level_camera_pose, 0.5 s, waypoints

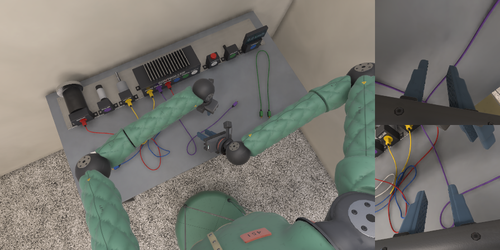R 76 993 242, -55 66 51, 83 38 40, 31. L 94 1061 368, 12 99 -8, 82 -15 -55, 28. Base. Camera 1141, 1 96 27, 100 -1 0
R519748310445566551583538540031 L524765342512599492582485445028 B500500500

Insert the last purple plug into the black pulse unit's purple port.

L565769359500600500568500427028
